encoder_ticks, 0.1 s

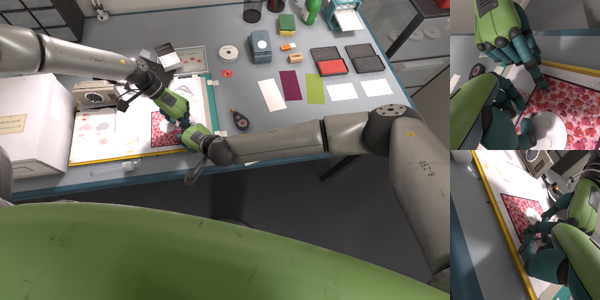R joints 63 3 -117 91 9 -42 70, 381 181 1, 16 8 -98, 46 88 15, 0, tips 32 78 94, 29 110 121, 6 40 64, -10 38 59, -22 37 55. L joints 79 48 -126 81 -37 43 72, 450 259 3, 1 0 -100, 23 97 0, 4, tips 17 -33 106, 18 -61 108, 6 -43 74, -10 -41 65, -22 -40 59. Camera 107 14 681, 39 9 -92, 23 -97 0
2768,2081,711,3088,2147,1567,2845,0,32,78,94,29,110,121,6,40,64,-10,38,59,-22,37,55,2941,2600,612,2969,1624,2534,2864,4,17,-33,106,18,-61,108,6,-43,74,-10,-41,65,-22,-40,59

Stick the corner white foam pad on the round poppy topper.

2769,2080,711,3087,2150,1567,2844,0,32,78,94,29,109,122,6,40,64,-10,38,59,-22,38,56,2941,2600,612,2969,1624,2534,2864,4,17,-33,106,18,-61,108,6,-44,75,-10,-41,65,-21,-39,59
